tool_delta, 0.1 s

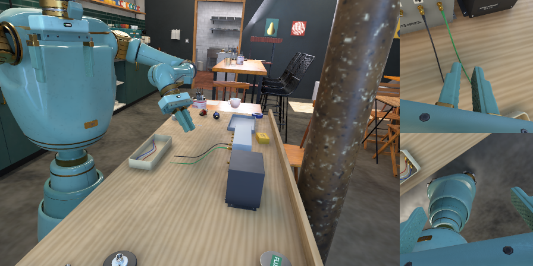R -305 94 599, 0 100 0, -50 0 -87, 110. L -22 281 801, 51 74 -44, -66 0 -75, 15. Base. Camera 1255, 2 35 94, 100 -5 0

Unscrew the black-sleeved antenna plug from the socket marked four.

R500500500 L524460532526516486500 B500500500
